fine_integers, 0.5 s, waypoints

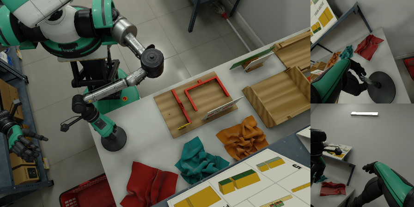R 562 -95 1044, 42 74 -52, 54 26 80, 96, tips 15 -12 123, 21 106 124, 4 106 125, -13 107 122, -28 104 102. L 524 154 954, 1 0 -100, -72 -69 -1, 16, tips 14 -31 124, 23 -62 125, 6 -62 125, -10 -40 66, -21 -39 60. Base. Camera 687 363 1791, -33 3 -94, 9 100 0
56199,-9530,104352,11258,24246,14906,9600,1500,-1201,12307,2106,10570,12422,399,10624,12529,-1251,10674,12161,-2812,10439,10221,52428,15399,95421,-28863,12355,-192,1635,1400,-3057,12410,2328,-6220,12502,627,-6164,12475,-993,-4028,6603,-2092,-3920,5961,0,0,0

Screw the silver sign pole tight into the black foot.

56177,-9495,104423,11249,24243,14902,9600,1493,-1193,12310,2112,10562,12425,393,10616,12531,-1256,10666,12164,-2816,10434,10224,52385,15421,95477,-29434,10703,-159,0,1605,-4371,12067,2240,-5691,12383,626,-5619,12329,-989,-4025,6090,-2007,-3976,5475,5,-12,-1
